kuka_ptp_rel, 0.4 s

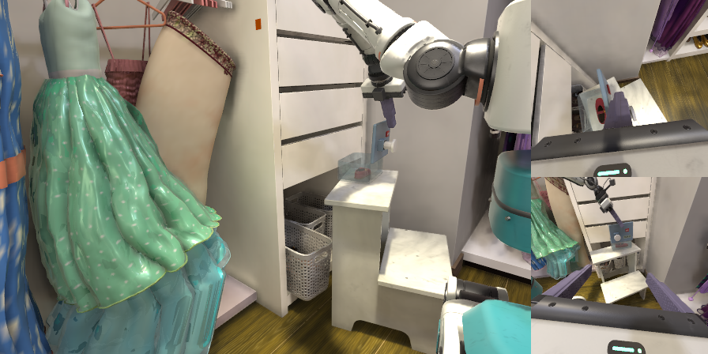R joints 29 48 -18 128 -84 63 -11, 411 -61 732, 23 89 -39, 92 -34 -22, 128. L joints -23 135 5 99 -45 32 -6, 562 391 706, 51 -13 -85, -25 -97 0, 0. Torso joints 24. Camera -553 204 844, 81 52 -28, 52 -85 -5

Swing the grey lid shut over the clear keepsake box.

R: PTP_REL {A1 0.07, A2 -0.03, A3 -0.05, A4 0.00, A5 -0.05, A6 0.03, A7 0.06}
L: PTP_REL {A1 -0.17, A2 -0.64, A3 0.06, A4 -0.65, A5 -0.01, A6 0.44, A7 -0.73}
L: GRIP(0.2)
